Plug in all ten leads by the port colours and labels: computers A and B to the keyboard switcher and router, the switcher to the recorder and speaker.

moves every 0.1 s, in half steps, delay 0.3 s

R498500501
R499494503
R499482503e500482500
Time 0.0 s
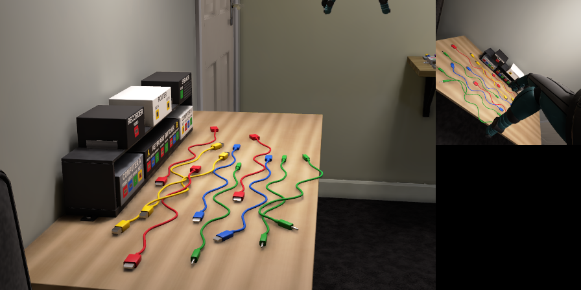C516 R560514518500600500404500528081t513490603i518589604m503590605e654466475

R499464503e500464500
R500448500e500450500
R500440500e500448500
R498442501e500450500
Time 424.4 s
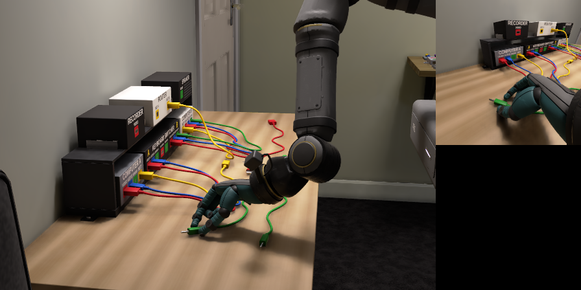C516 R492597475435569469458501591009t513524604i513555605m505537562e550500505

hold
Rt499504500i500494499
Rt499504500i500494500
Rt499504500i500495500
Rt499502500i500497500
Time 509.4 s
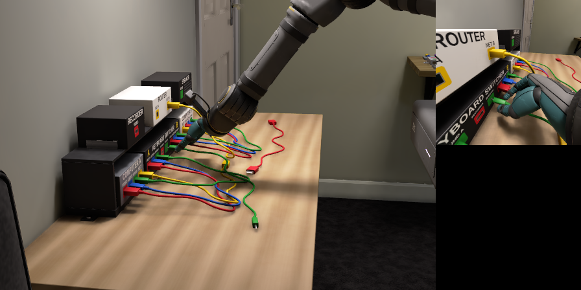C516 R479591569429569513518500598007t513526605i513553605m506536563e560502526

Rt501515495i502486495m500500497
Rt502521492i503482492
Rm500500497
Rm500500497
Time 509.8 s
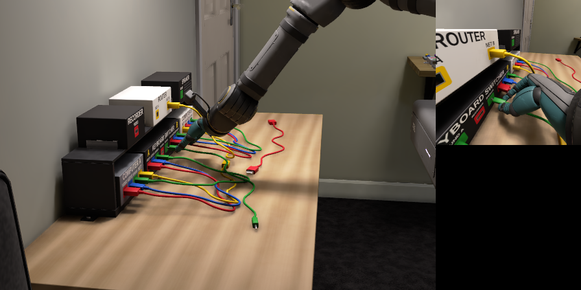C516 R479591569429569513518500598001t513529605i513549606m506536562e560502526

hold
Rm500500497
hold
hold
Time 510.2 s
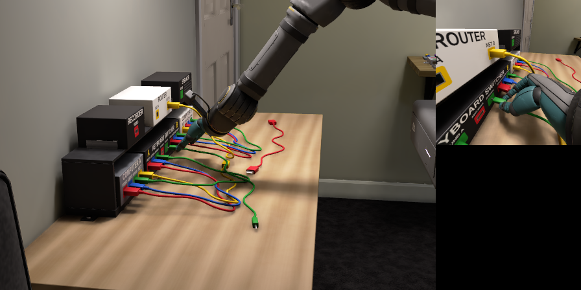C516 R479591569429569513518500598000t513532604i513548605m506537558e560502526

Rm500500498
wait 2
R497500499t503527487i505475487m500501498
R495500498t505533482i507469482
R493498499i507469481
R490498498
R488498497
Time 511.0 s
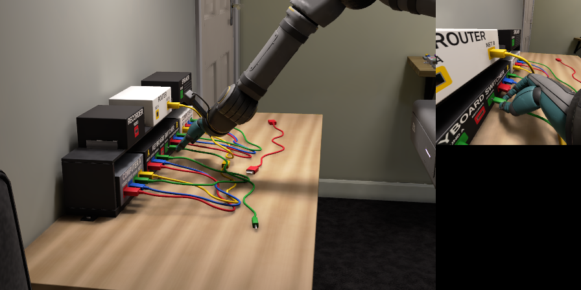C516 R478591569429570513518500598000t512532604i513548605m506537554e560502526

R487500495
R485500496
R485500496
R484500498
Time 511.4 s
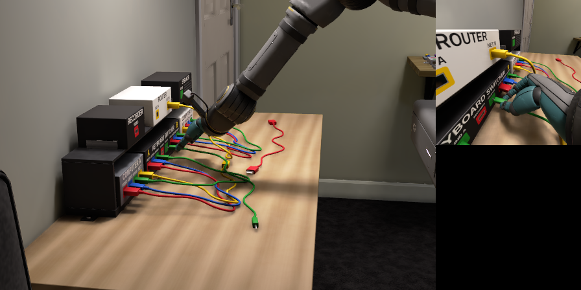C516 R478590569429570513519500598000t511533604i513549605m506538553e560502526

R481500497
R479500498
R479500496
hold
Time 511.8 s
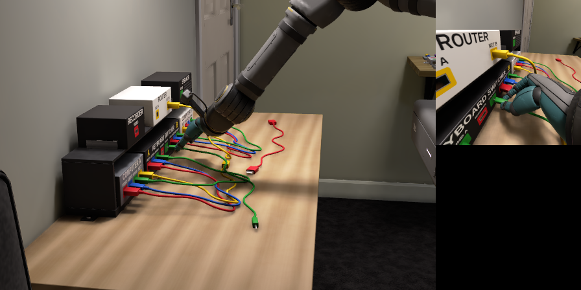C516 R477590569430570514519500598000t510533604i513549605m506538553e560503526

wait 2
R480502496
hold
R479502492
R478500490
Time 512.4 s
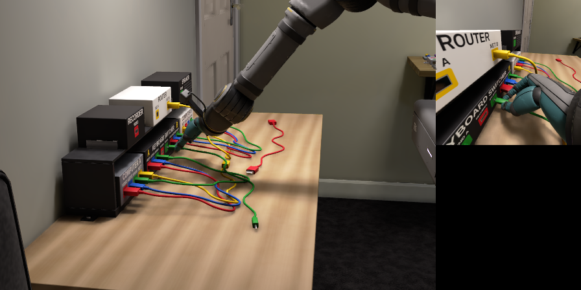C516 R477590569430570514520500598000t509534604i513549605m506538553e559503525

R478498490
R479496492
R480496494
R481498497
R479502498
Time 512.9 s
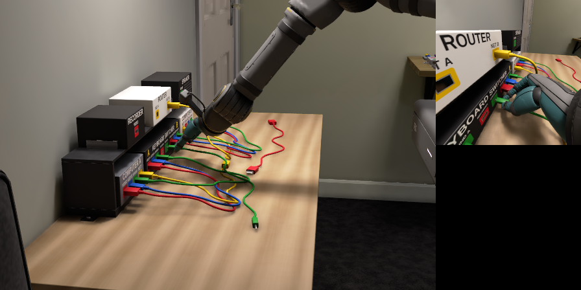C516 R477590569430570514520500598000t509535603i513550606m506538553e559503525

R479504498
hold
R480502494
R480502494
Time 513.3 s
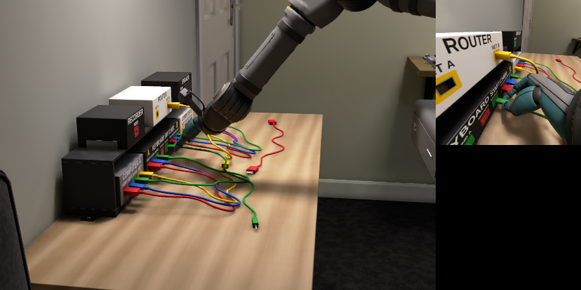C516 R476590569430570514520500598000t508535603i513550606m506538553e559503525

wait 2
R480504494
R480506494
R479506492
R478504490
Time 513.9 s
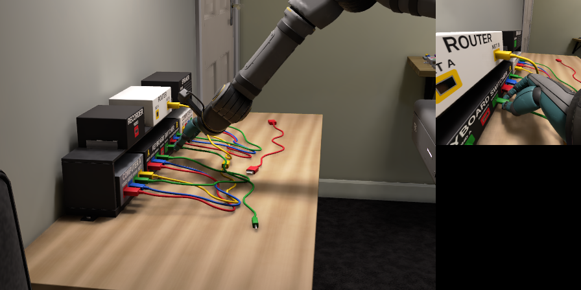C516 R476590569430570514520500598000t508535603i513550606m506538553e559503525

R476502491
R477500493
R483498497
R484500498
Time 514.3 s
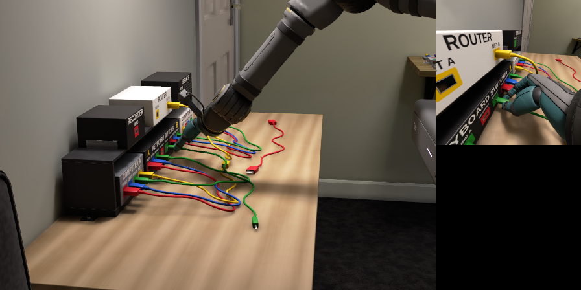C516 R476590569430570514520500598000t508535603i513550606m506538553e559504525

R482502499
R482504499
hold
R482504495
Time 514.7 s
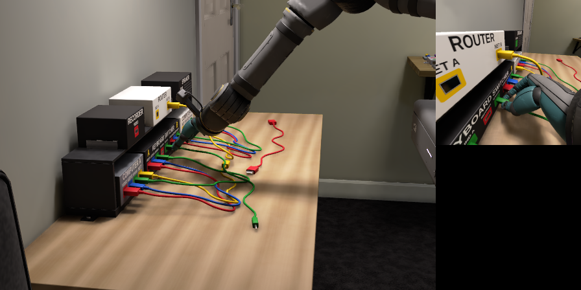C516 R475590569430570514520500598000t509535603i513550606m506538553e559504525

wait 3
R488502497t504517493i503481492
R493502499t500499500i500499500
R493502499i499501500
R493500499t500498500i499501500
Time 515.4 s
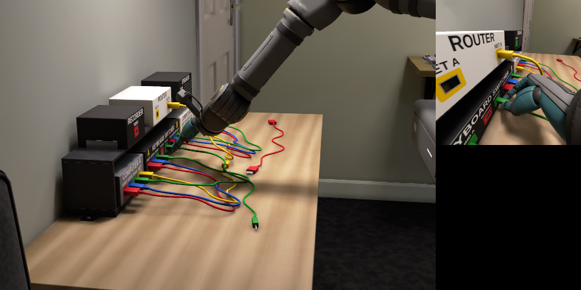C516 R475590569430570514520500598000t509535603i513550606m506538553e558504525

Rt500498500i499501499
Rt500497500i500501499
hold
hold
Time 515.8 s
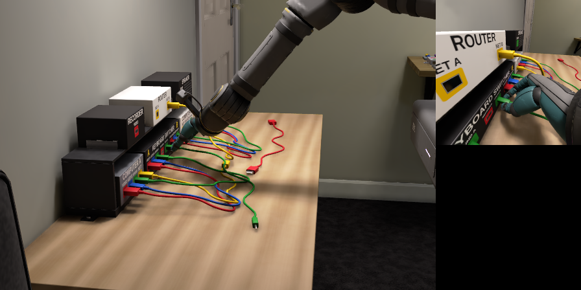C516 R475590568429570513519500598000t509533603i513554606m506538553e559504525

hold
R502492499
R506484493t501496500i500502500m500500502
R513470476t503495501
R521462453t503495501i500501500m500499506
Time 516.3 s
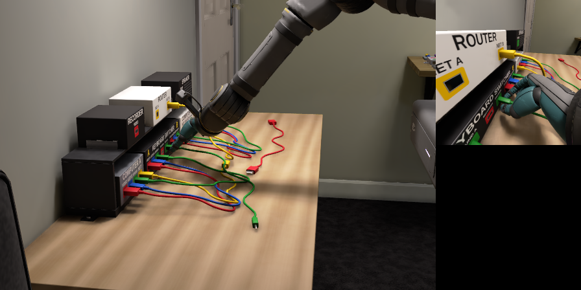C516 R475590568429569513518500598004t509530603i512555605m506538553e559504525

R530456425t503497501m500500505
R539458401i500498500m500500503e513434481
R550460392t501499500m500500502
R559462392502496499500i500498500
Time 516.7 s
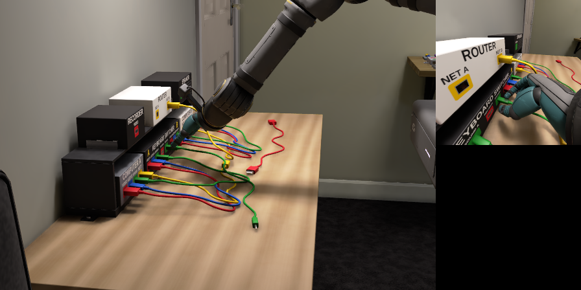C516 R477586564429569513518500598009t511526604i513557605m506537556e560498524

R557470404506484499500m499500502
R552480417510470498500
R539490436513460499500m500500502
R531496453513456499500
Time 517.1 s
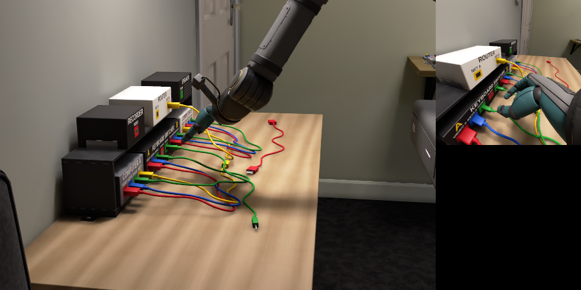C516 R485578546429569513518500598009t512525604i513555605m506537560e562486520

R524500465512456501500
R519502469512456501500m500500501
R520504471510456502500
R520502471508456503500
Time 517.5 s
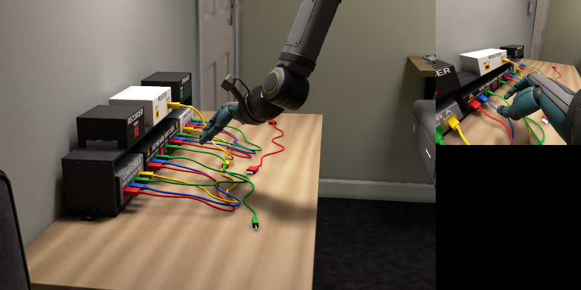C516 R493575533428569502496493600009t512524604i513555605m505537561e566479518

R521502473505454502500
R518502472505454502500
R518502472503454501500
R518502472503454501500
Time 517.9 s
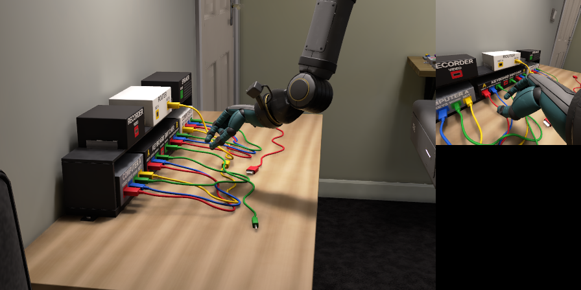C516 R497576527428569487469486594009t512524604i513555605m505537562e568477520

R518502472501454502500
R517502470500454500500
R517502470499454498500
R515502471499454498500
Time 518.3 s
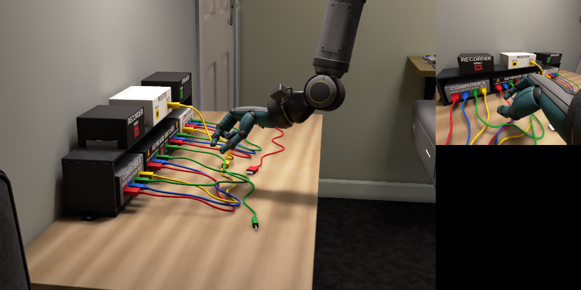C516 R500576522433569471447483583009t512524604i513555605m505537562e572477524

R515502471497454497500
R513502470497454497500
R515500469496454495500
R515500469497454493500
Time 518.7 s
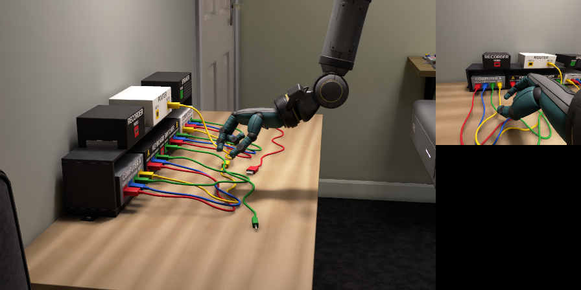C516 R504577515446569451423483562009t512524604i513555605m505537562e575477527

R515502469496454491500
R513504470497454488500
R513506470498456486500
R513508470498456486500
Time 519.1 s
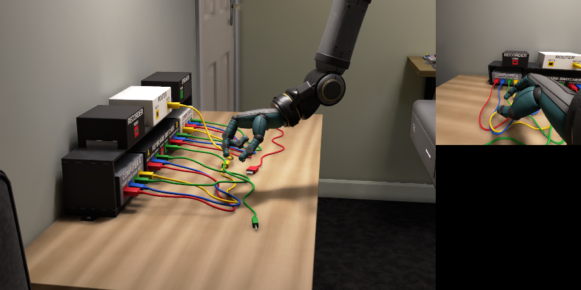C516 R507577509461569438410486541009t512524604i513555605m505537562e578478530

R513514470499460487500
R511520475500466489500
R506520484501478493500
R503516492
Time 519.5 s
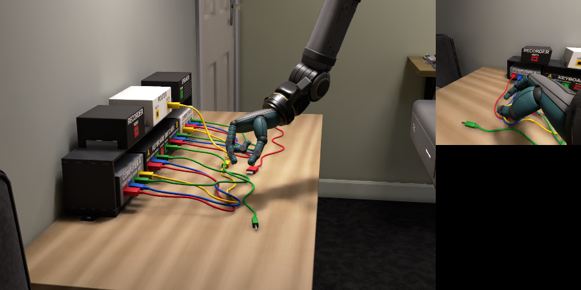C516 R511578503489569429401495511009t512524604i513555605m505537562e575479529

R501510497
R500504500
hold
hold
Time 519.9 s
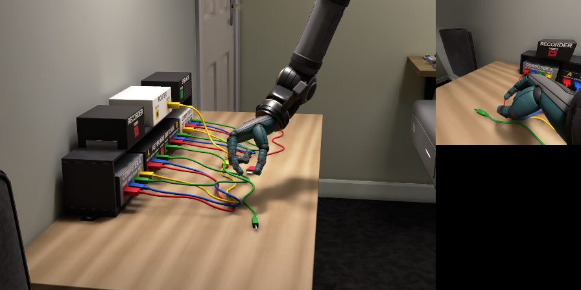C516 R512582500504570428400500495009t512524604i513555605m505537562e571481527

hold
R500506491
R502512479500502500500
R504526461500504500500
R506536445500506500500e495526513
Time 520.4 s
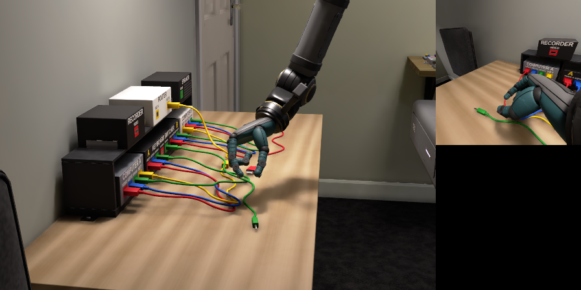C516 R512582499504570428400500495009t512524604i513555605m505537562e571482527

R506546436498508501500
R507548438497508499500
R505548458
R503542477
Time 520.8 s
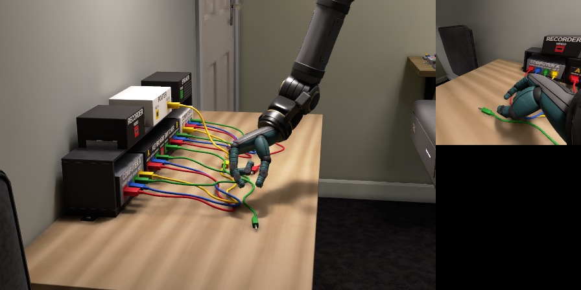C516 R513586493502570428400500497009t512524604i513555605m505537562e570484528

R499532494
R500522500
hold
hold
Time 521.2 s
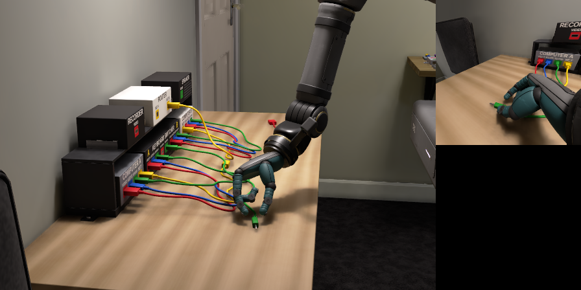C516 R514594485500569428400500500009t512524604i513555605m505537562e568492531

R500504500
R500504500502500499500
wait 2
Rt499502500i500497500
Rt499504500i500495500
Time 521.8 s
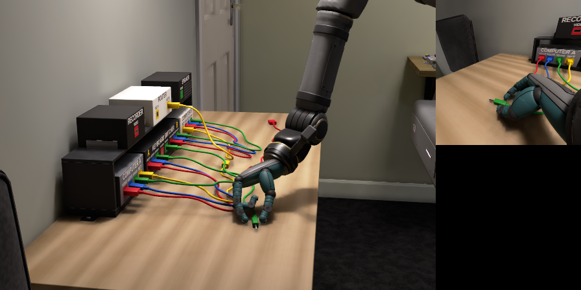C516 R514597485500569428400500500009t514524604i513554605m505537562e567494531

R500502500
Rt499505500i500494500
Rt499505500i500493500
Ri500493500
Rt499505500i501491499
Rt500503499
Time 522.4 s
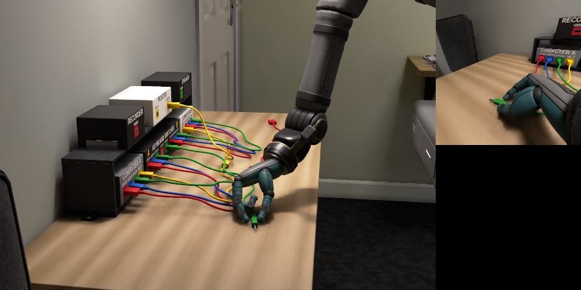C516 R514597485500569428400500500004t514527605i513552606m505537562e567494531

Rt500507497i502489496m500500498
Rt500511495i502486494m500500497
hold
Rt500511496i502488495m500500497
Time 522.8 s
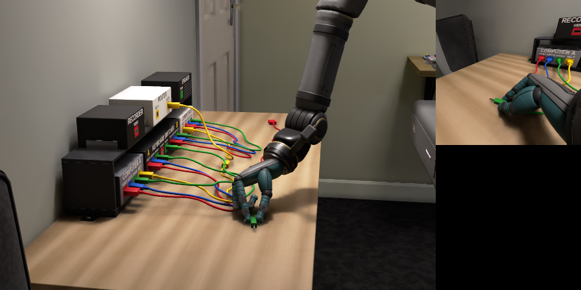C516 R514597485500569428400500500000t514530605i513549607m505537562e567494531

Rm500500497
hold
hold
R503494501m500500497
